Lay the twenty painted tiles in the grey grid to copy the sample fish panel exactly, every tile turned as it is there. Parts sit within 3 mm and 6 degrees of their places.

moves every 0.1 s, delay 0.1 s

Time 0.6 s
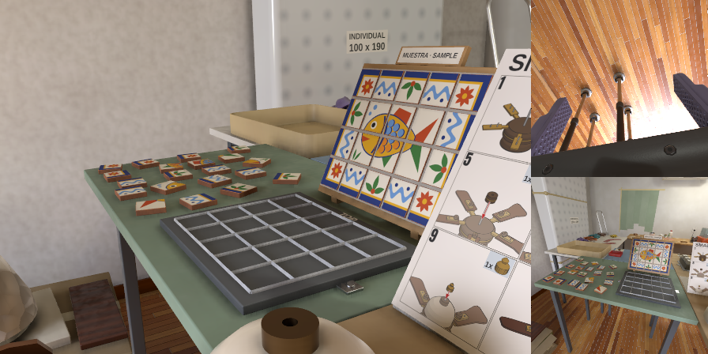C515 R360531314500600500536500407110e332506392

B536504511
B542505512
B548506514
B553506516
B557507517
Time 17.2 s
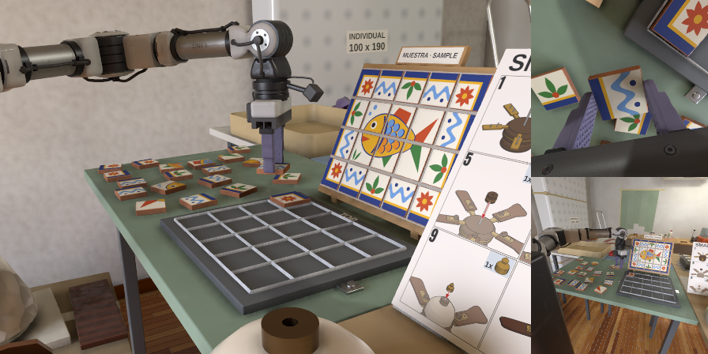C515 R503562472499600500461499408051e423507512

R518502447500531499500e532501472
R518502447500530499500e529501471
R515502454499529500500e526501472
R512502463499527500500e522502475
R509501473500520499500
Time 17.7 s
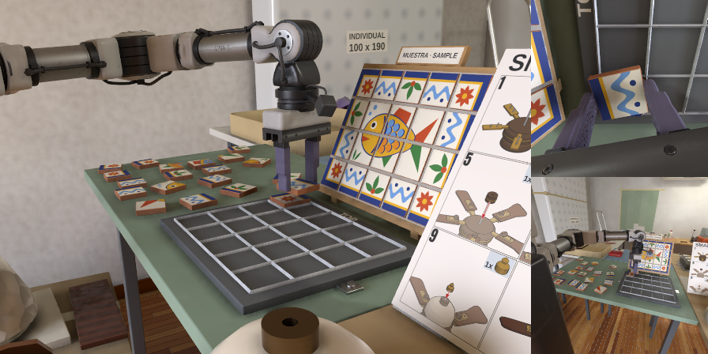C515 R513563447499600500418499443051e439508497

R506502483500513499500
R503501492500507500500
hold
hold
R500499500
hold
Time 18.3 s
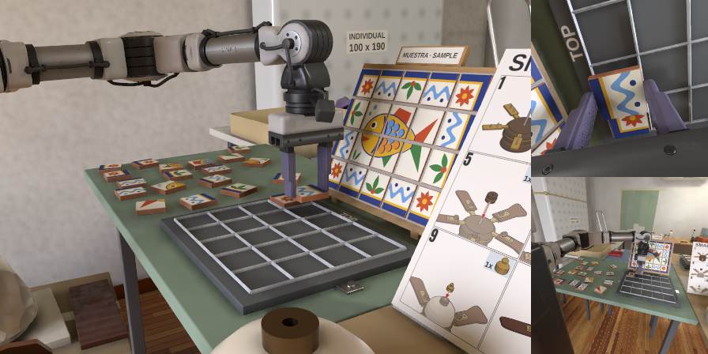C515 R514564442499600500412499453051e441508493

hold
R500505500
R500511500
R500513500500500499500
R500511500
R500508500
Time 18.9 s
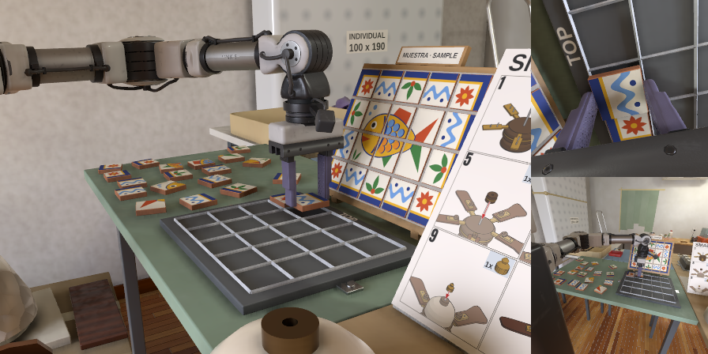C515 R514568442500600500412500453051e441511494

R500506500
R500504500
R500502500500500500510
R500500500500500500509
hold
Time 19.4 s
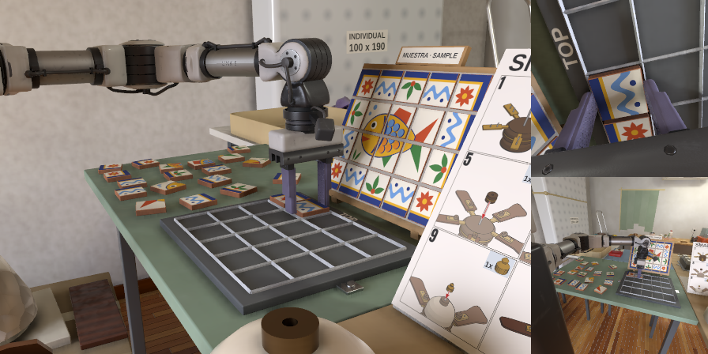C515 R514570442500600500412500453059e441512494

hold
hold
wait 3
R500493500
R500486501500499500500
R498482509500493500500
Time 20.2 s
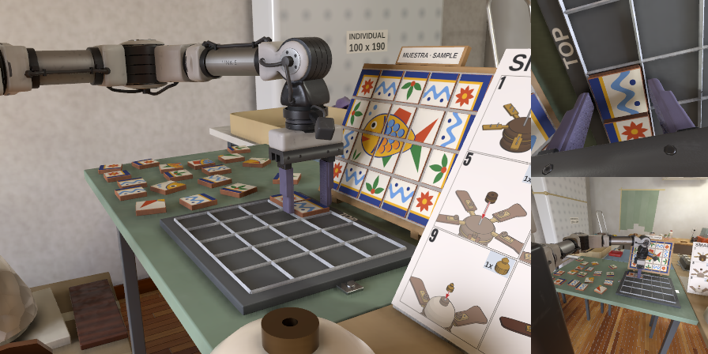C515 R514568442500600500412500453060e441511494

R495482518500486500500
R493485529500478500500
R491489538500472501500e481491522
R489493545500470500500e476492526
R488496549500470500500e473496527
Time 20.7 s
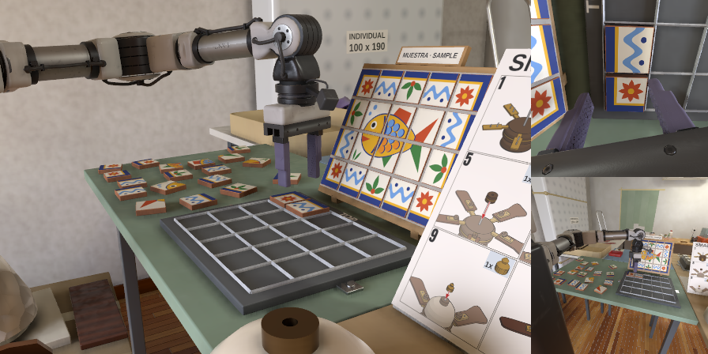C515 R511560456500600500435500424060e432507504

R488499550500470501500e474499524
R488500551500470501500e474499522
R488501551500470500500e473500521
R488500551500470500500e473499519
R488500551500470500500
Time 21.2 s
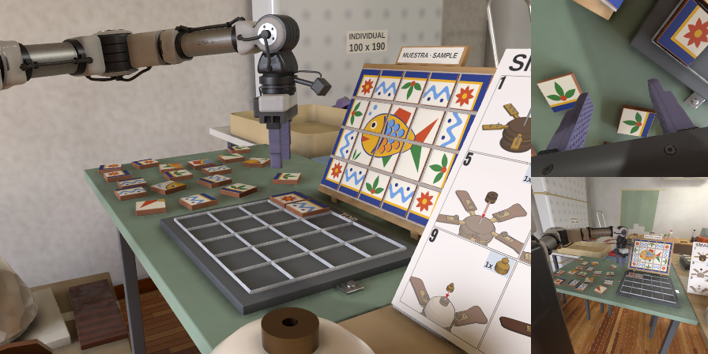C515 R503560484500600500486500401060e418506516

R488500551501470500500
R488500551501470500500
R488500550500470500500e480500511
R488500550500470500500e483496509
R488500550500470500500
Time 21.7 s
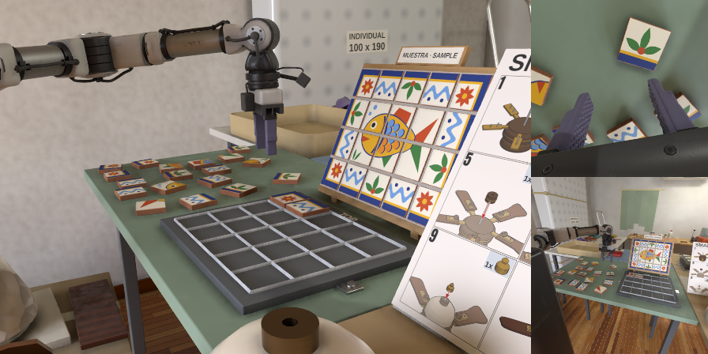C515 R496560511500600500543500410060e406506522

R488500551500470500500
R488500551500470500500
R488500550500470500500e491498504
R488500551501470500500e494497503
R488501551501470500500e496498501
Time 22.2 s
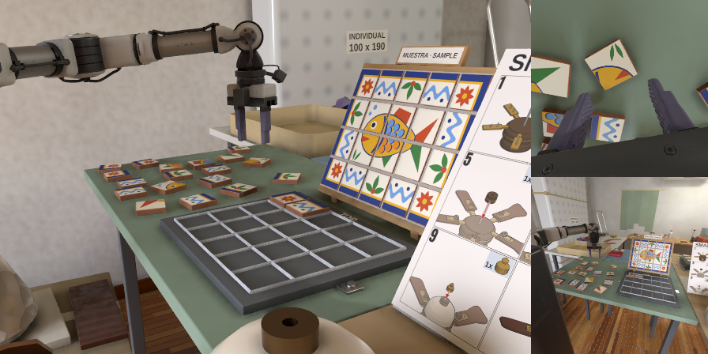C515 R488560539500600500585500447060e400506525

R488504551501470500500e498501500
R488505551501470500500e503502499
R489505549500470500500e507501496
R490508543500471500500e511503495
R492508536501474500500
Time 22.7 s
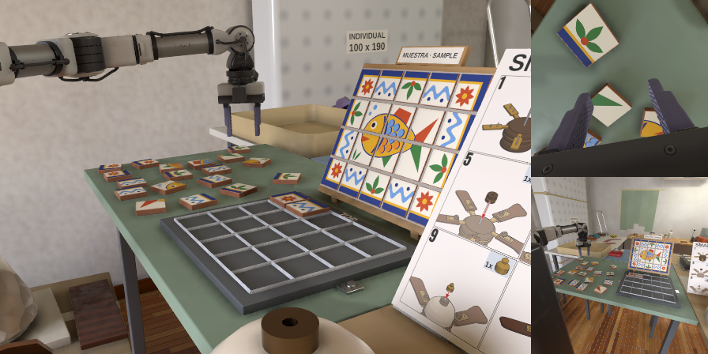C515 R481562566499600500600501502060e403507523

R494506526501480500500
R497504516501487500500
R499502508501494500500
hold
hold
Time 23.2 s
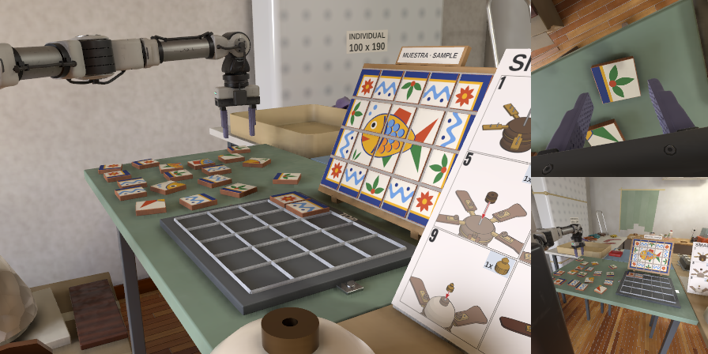C515 R478565576499600501596501529060e407508522

R500499500500500500500
hold
hold
R499508499
R498515499
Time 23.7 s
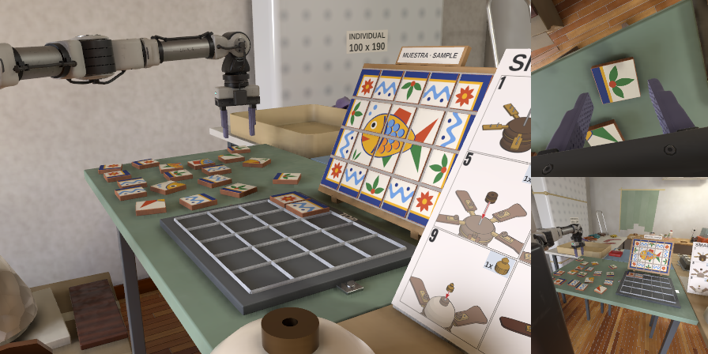C515 R478566576499600501596500529060e406509522

R498517500
R499515499
R500512499500500499500
R500509500
hold
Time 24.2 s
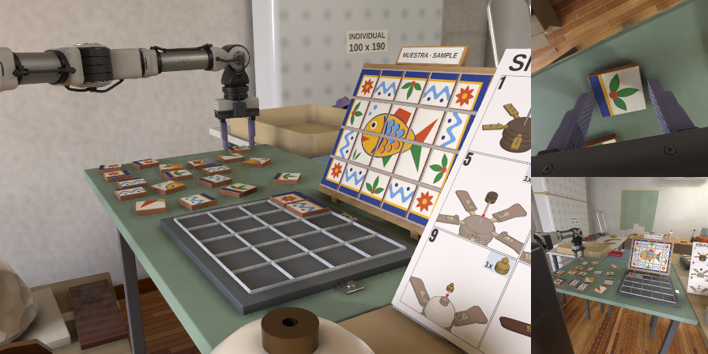C515 R478573576500600501596500529060e405513523

R500502500500500500487
hold
hold
hold
hold
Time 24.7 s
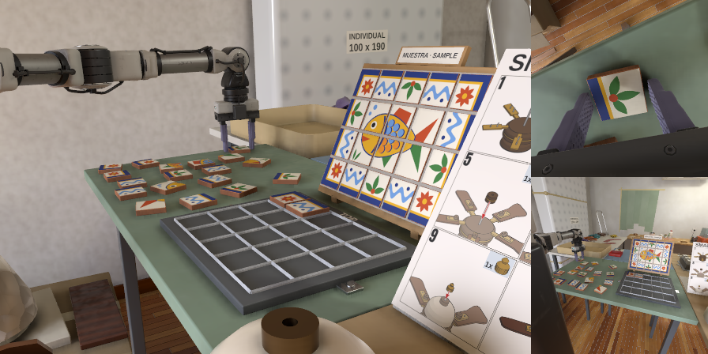C515 R478574576500600501596500529051e405513522

hold
R499498500
R499492500500499500494
R500485499500501500500
R502481491500507500500e495488503
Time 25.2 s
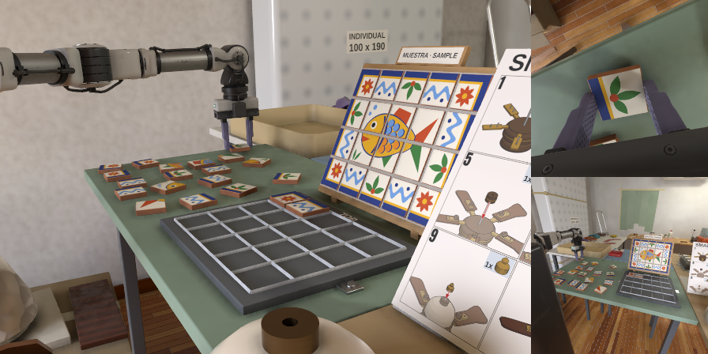C515 R477570576500600501596500529051e404512523

R503481481500513500500e489487505
R504484470500520501500
R505488461499526501500
R507493453499528500500
R508496449499528500500e490499504
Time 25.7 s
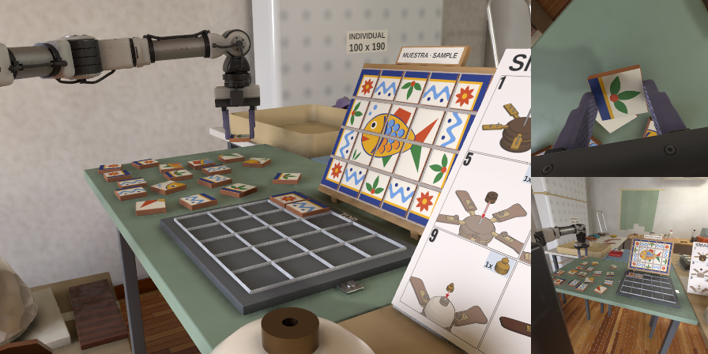C515 R481563558500600501599500490051e397508526

R509498447500528500500e495497501
R510499448500528500500e500499500
R510501448499528501500e506501498
R511499447499528500500
R511500447499528500500
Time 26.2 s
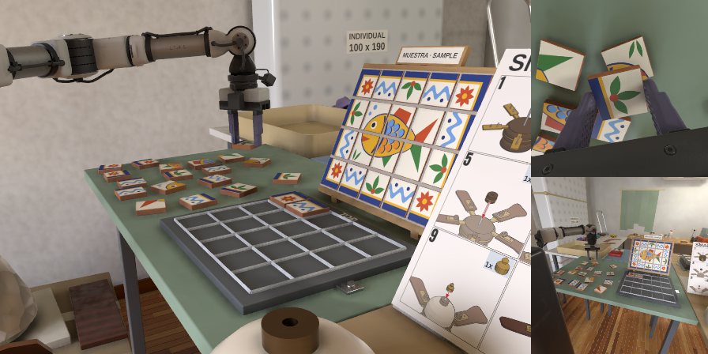C515 R487563530500600501580500441051e397508525

R512499448499528500500
R513500448500528501500e517500493
R513500449500528500500
R513500449500528500500
R513501448499528500500
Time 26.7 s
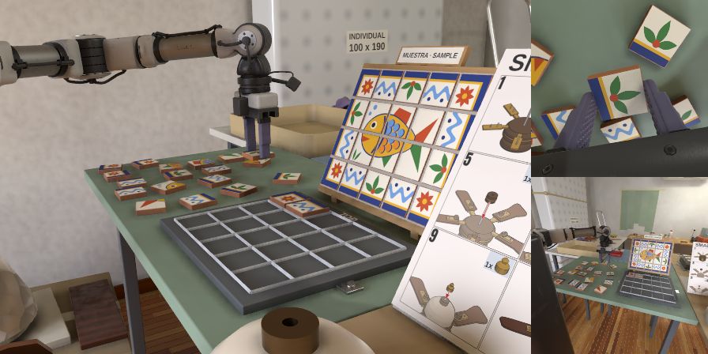C515 R494562502500600500539500408051e407509521

R515500448499528500500
R515500449500528500500
R515500449500528500500
R516500449500528500500
R517500450500527500500
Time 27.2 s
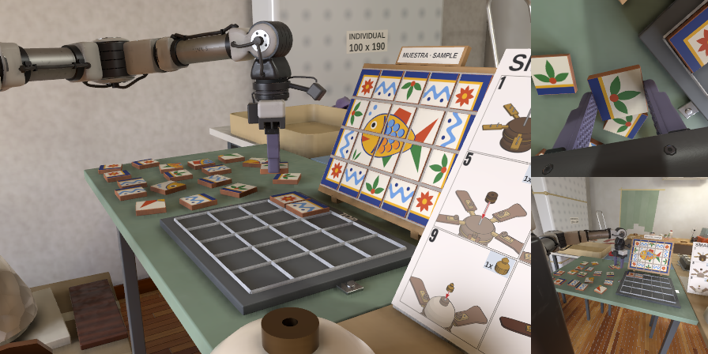C515 R503562474499600500486500401051e423510512

R517500450500527500500
R517500450499528499500
R518500450499528499500
R518501450500528500500
R518502451500528500500
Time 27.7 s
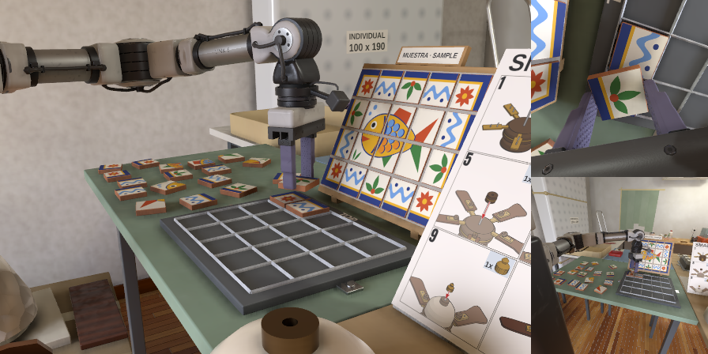C515 R514563447499600500438499422051e440511496

R516502457500527499500
R514502466499524499500
R510501476499518499500
R507501484500512500500e508485488
R503500492500506500500e505485493
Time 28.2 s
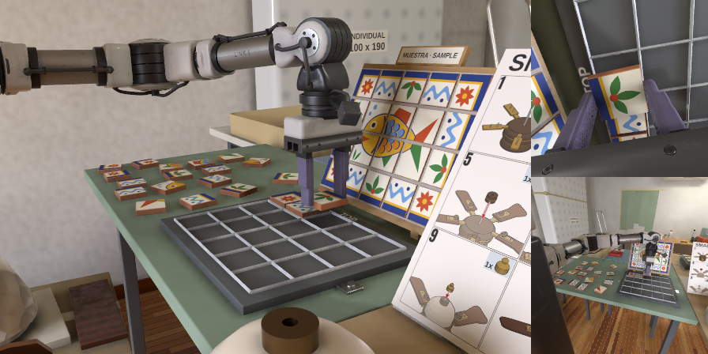C515 R521564430499600500412499452051e448510482

R501499499500502500500
hold
hold
R500505500
R500511500500500499500
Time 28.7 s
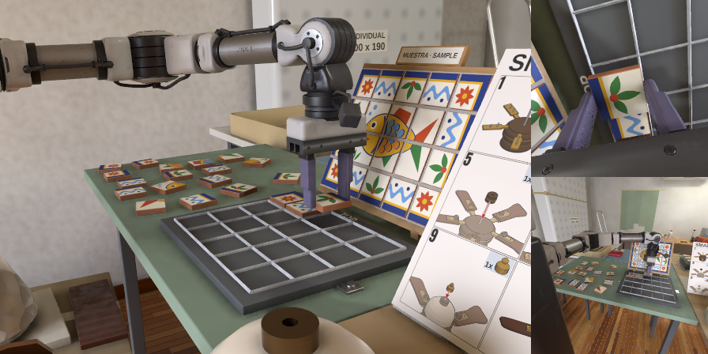C515 R521565430499600500412499453051e448509482

R500513500
R500511500
R499509501
R500506500
R500503500
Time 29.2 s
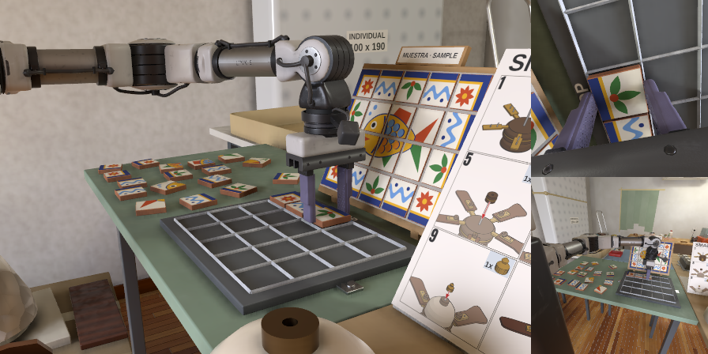C515 R521570430500600500412500453051e448512482

R500502500500500500510
R500501500500500500509
hold
hold
hold
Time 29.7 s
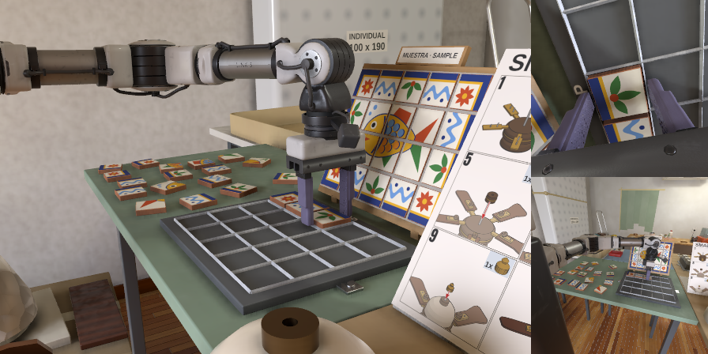C515 R521571430500600500412500453060e448512482

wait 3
R500493500
R499485501
R493481505
R486482510500499500500
R477486517500498500500
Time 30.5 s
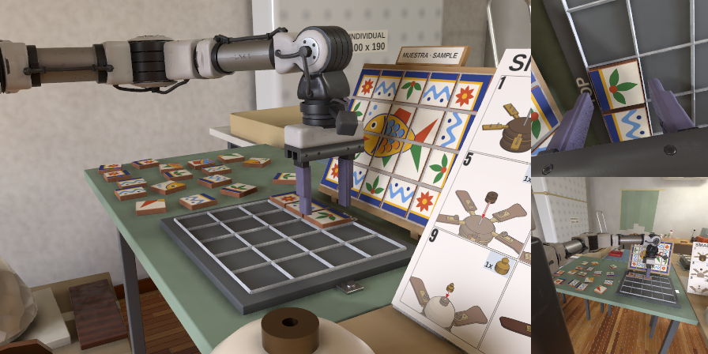C515 R519565431500600500412500453060e446509486

R470490522501498501500
R465493526500498501500
R462496528500498500500e471500537
R460499529500497500500e468499536
R459500529500497501500e467500535
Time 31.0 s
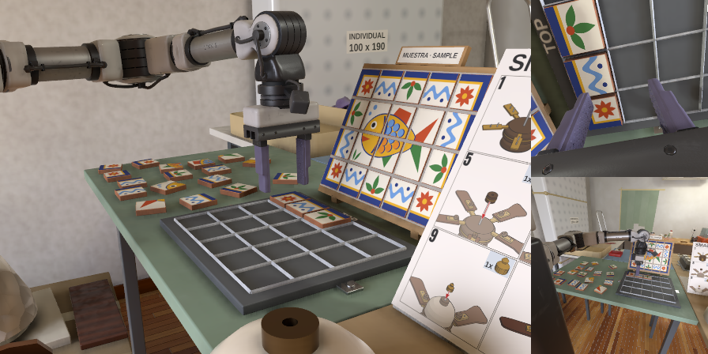C515 R501560443501600500414501450060e432509504

R460501529500498501500e465502531
R460503529500498501500e463504529
R459505529500498501500e460504528
R460507529500498501500e459505524
R466507525500498501500
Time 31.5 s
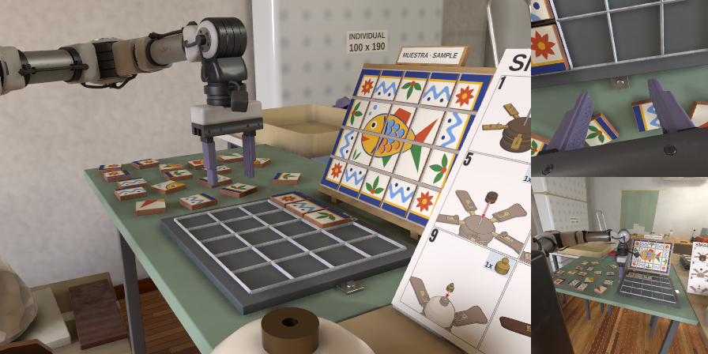C515 R478562459500600500416500446060e410511520

R472507520500498501500
R480506515
R487504510500499501500
R494502504
hold
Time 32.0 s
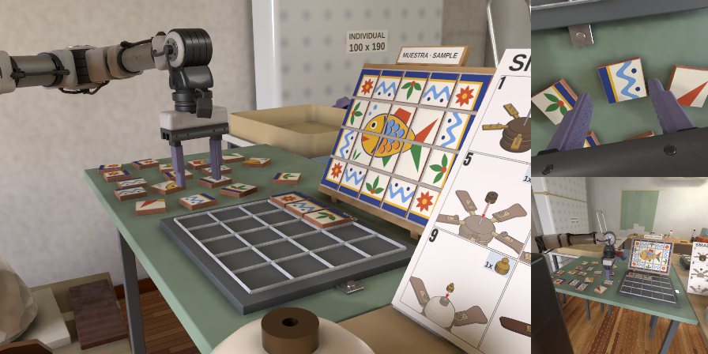C515 R466564467500600500418500443060e399514525

R500500500
hold
R500501500
R500507499
R500514498
R500516498
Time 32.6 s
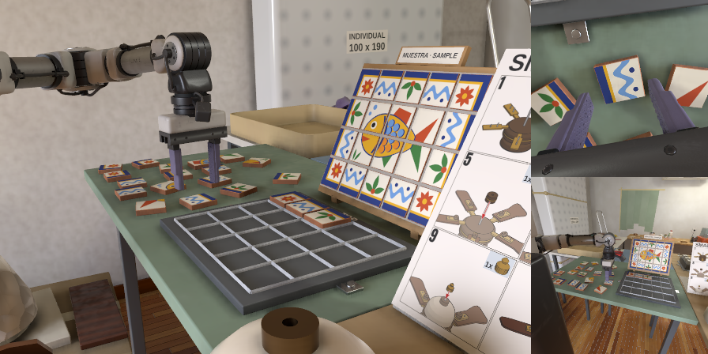C515 R466568466499600500418499443060e399515525

R500515499
R499511499e499502500
R500508500
hold
R500502500
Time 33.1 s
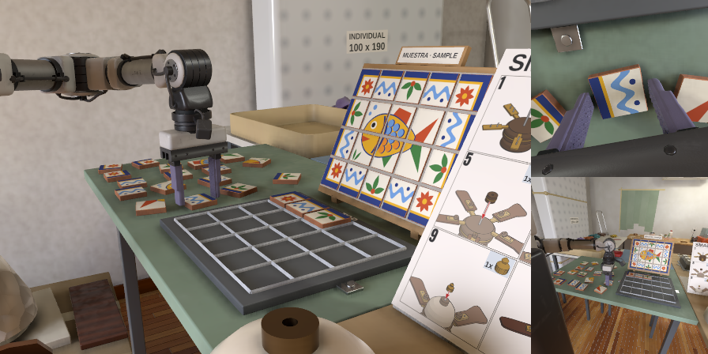C515 R466573466499600500417499444060e399517525

R500501500500500500487
hold
hold
hold
hold
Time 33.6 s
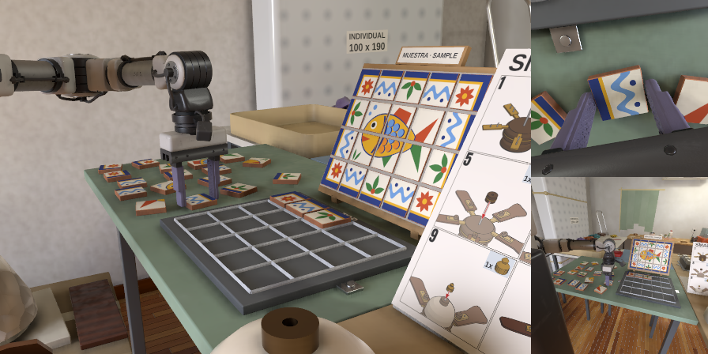C515 R466573466499600500417499444051e399518525

hold
R500498500
R500492500500500500494
R501485499
R506482494
R513482489500501500500
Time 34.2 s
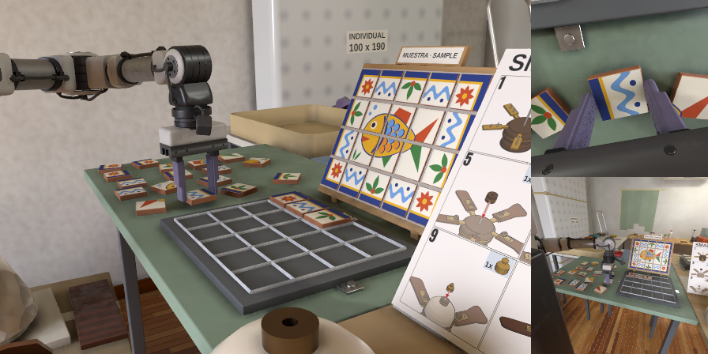C515 R467569466499600500418499443051e400515524

R522485482
R529488476500502500500e534491484
R534492471e540491478
R537496468500502499500e541495474
R538499467500502499500e540499471
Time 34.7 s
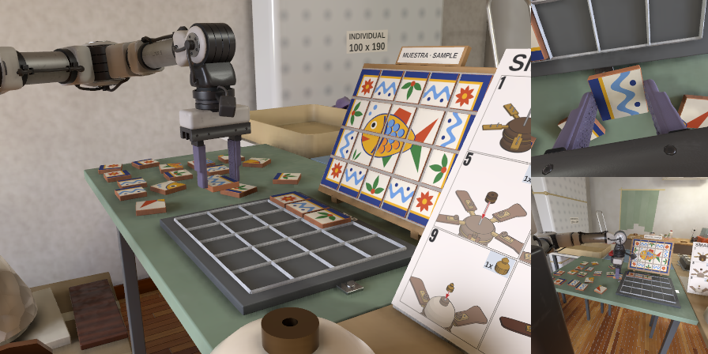C515 R481563454499600500416499446051e420511514

R539499468500502499500e538497469
R538500468500502500500e536497467
R538500468500502499500e534498465
R538500467500502499500e532500463
R539501467500502499500e530499459
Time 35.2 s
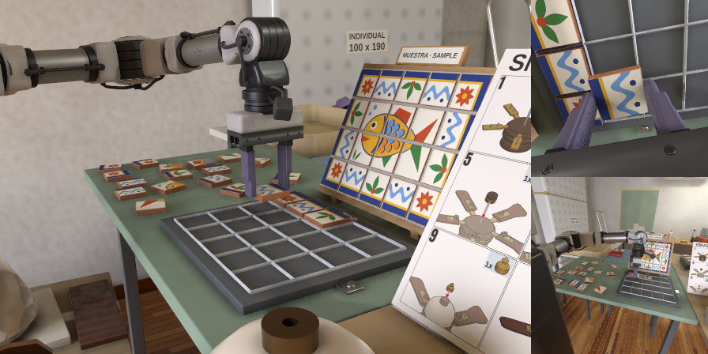C515 R503562437499600500414499449051e440510495

R539502468500502499500e528499458
R538502469500502499500e525499457
R533503472500502499500e520499460
R527503477e514500466
R520502485499501499500e510501475
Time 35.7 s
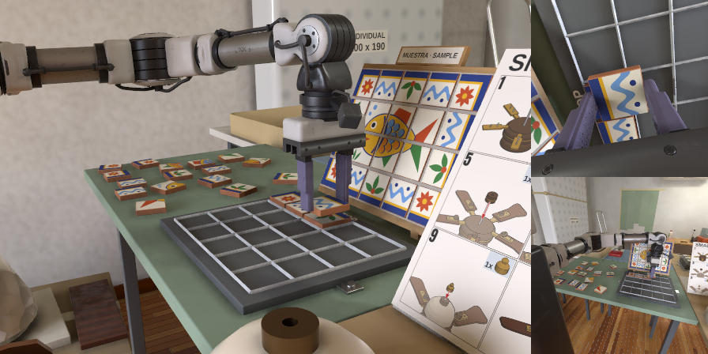C515 R522563421499600500412500452051e452510473

R513501490e506501484
R506500495500501500500e502500492
Re501499498
hold
hold
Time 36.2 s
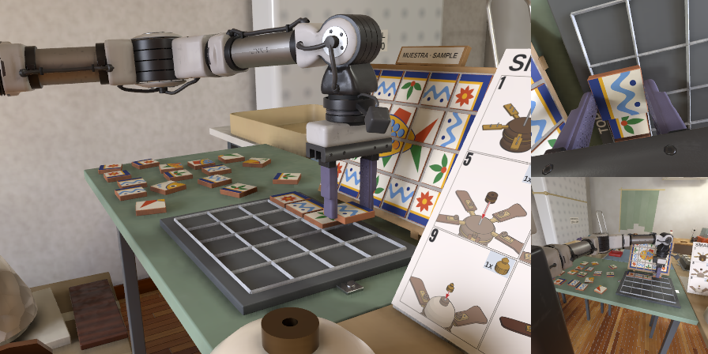C515 R527564417500600500412500453051e454510469

R500506501
R501511500
R501513500
R501512500
R500509500
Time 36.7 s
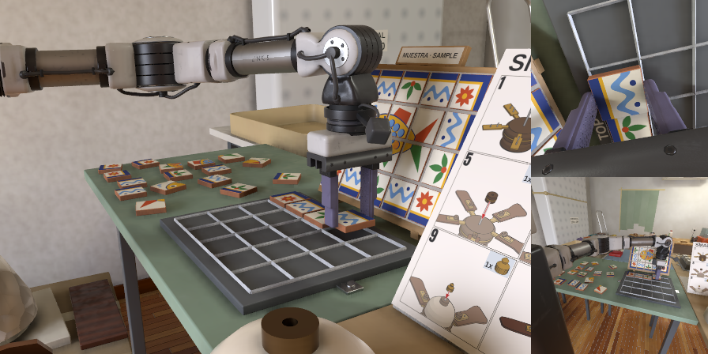C515 R527568417500600500412500453051e454512468

R500506500
R500503500500500499500
R500502500500500499510
R500501500500500500509
hold
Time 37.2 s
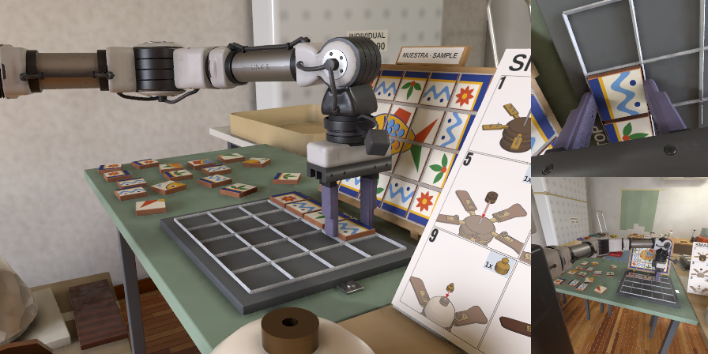C515 R528571417500600500411500453051e454513469

hold
hold
hold
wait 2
R500493500
R499485501
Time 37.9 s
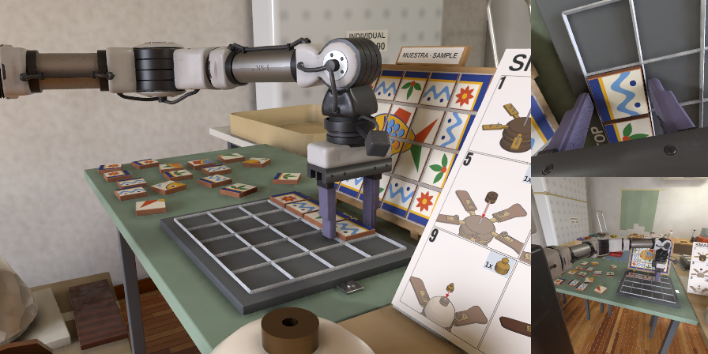C515 R527571417500600500412500453060e454513469

R493482506e497489511
R486483513e493490521
R478485522e487492532
R472489527
R466494532
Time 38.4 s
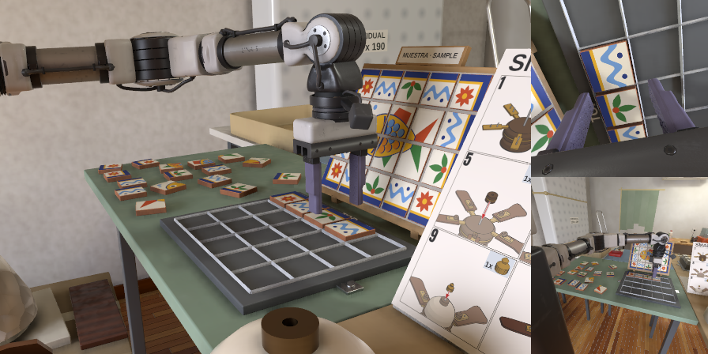C515 R520562424500600500412500453060e449509482

R463496535e473500545
R461498537e470501544
R461500537e468502541
R461501537500501501500e465502539
R461501537e464503536
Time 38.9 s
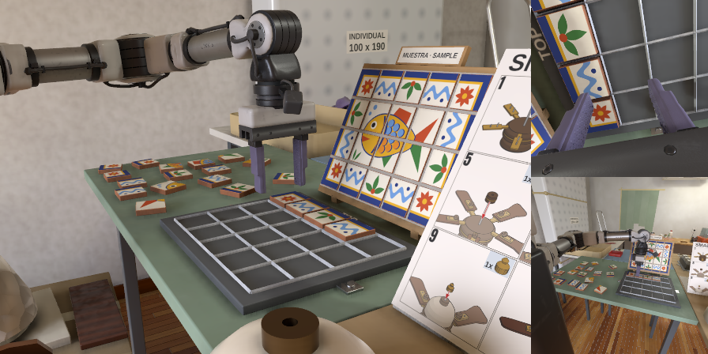C515 R499560442501600500411501454060e431509505

R461500537e460501534
R461500537
R461501537
R461501537
R461500537e452500523
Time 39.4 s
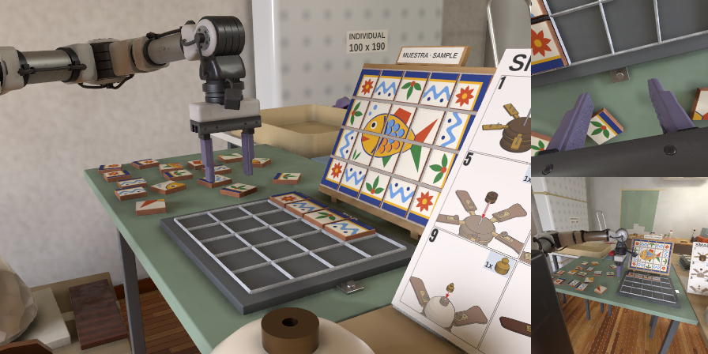C515 R478560462500600500411500454060e407512521

R461500536501500501500
R461500536
R462500536
R462500537e445502510
R462500537e445502506
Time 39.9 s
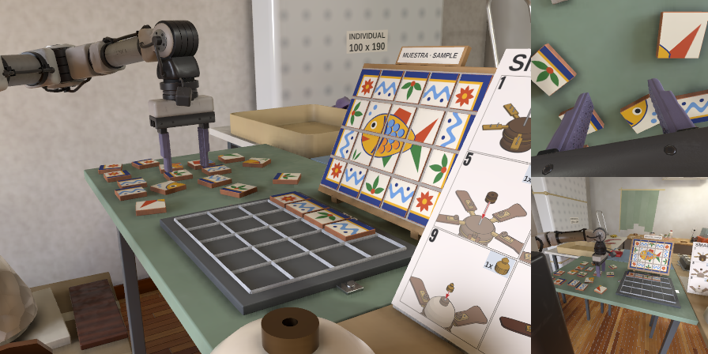C515 R456560481500600500411500454060e378513530

R461500536e444502502
R461501536e444503498
R462501536e446503494
R462503536e446505491
R462504537e449505487
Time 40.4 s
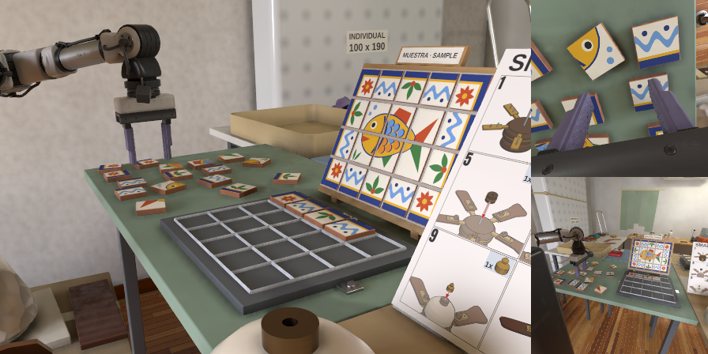C515 R434561500500600500411500454060e347515528

R462506536e452505485
R467507531e461503485
R473507525
R481504519
R487504512
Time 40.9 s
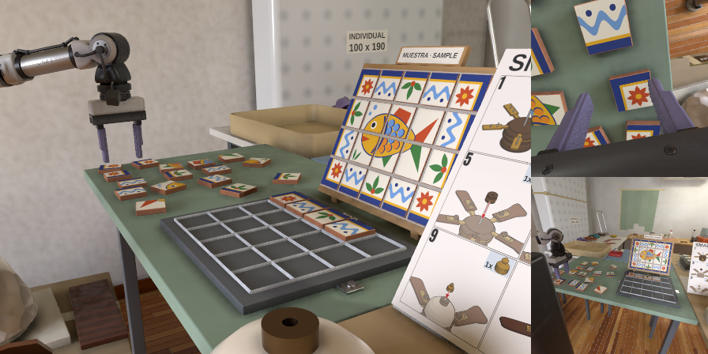C515 R416564517500600500411500454060e327518520

R494502506
hold
hold
R500507498
R499514497
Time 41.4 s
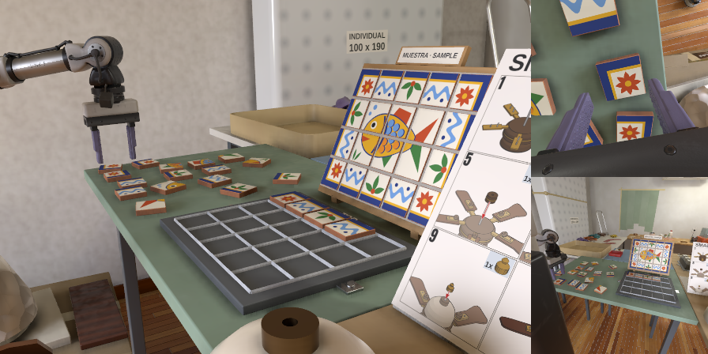C515 R414565519500600500411500454060e325519519

R499516497
R499514498499500500500
R500511499
R500508500
R500505500
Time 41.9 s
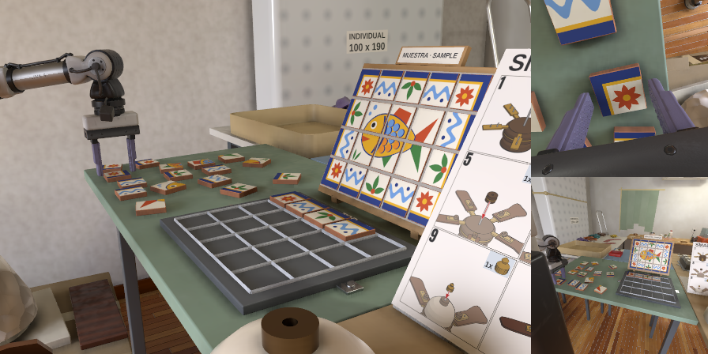C515 R413572518500600499411499454060e324523518

hold
hold
R500500500500500500487
hold
hold
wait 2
